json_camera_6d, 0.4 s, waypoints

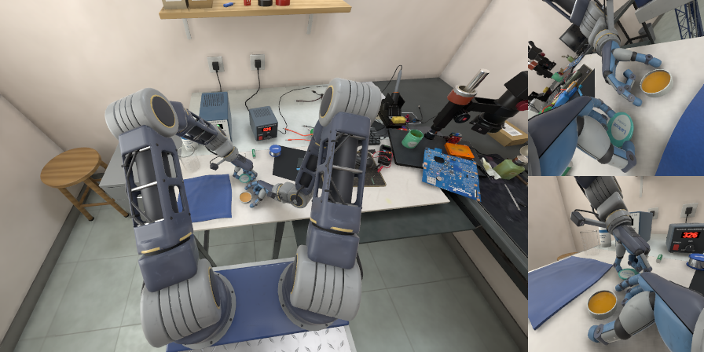R -56 80 784, -75 56 35, -29 -76 58, 47, tips 14 -1 104, 13 81 105, 6 37 62, -8 33 56. L -78 11 842, -2 70 71, -99 -9 6, 29, tips 13 -11 95, 14 -67 95, 5 -38 53, -8 -36 47. Camera 679, 0 -61 -79
{"right": {"position": [-0.056, 0.080, 0.784], "rotation": [-0.589, -0.332, -0.737, -0.295, -0.761, 0.578], "gripper": 0.047, "thumb": [0.014, -0.001, 0.104], "index": [0.013, 0.081, 0.105], "middle": [0.006, 0.037, 0.062], "ring": [-0.008, 0.033, 0.056]}, "left": {"position": [-0.078, 0.011, 0.842], "rotation": [-0.106, 0.709, -0.697, -0.994, -0.088, 0.062], "gripper": 0.029, "thumb": [0.013, -0.011, 0.095], "index": [0.014, -0.067, 0.095], "middle": [0.005, -0.038, 0.053], "ring": [-0.008, -0.036, 0.047]}}

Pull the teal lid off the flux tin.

{"right": {"position": [-0.056, 0.081, 0.785], "rotation": [-0.590, -0.334, -0.735, -0.294, -0.759, 0.581], "gripper": 0.017, "thumb": [0.014, 0.019, 0.104], "index": [0.013, 0.061, 0.105], "middle": [0.006, 0.037, 0.057], "ring": [-0.008, 0.033, 0.052]}, "left": {"position": [-0.078, 0.014, 0.846], "rotation": [-0.105, 0.711, -0.696, -0.994, -0.088, 0.061], "gripper": 0.014, "thumb": [0.014, -0.024, 0.093], "index": [0.015, -0.055, 0.093], "middle": [0.005, -0.037, 0.053], "ring": [-0.008, -0.035, 0.048]}}
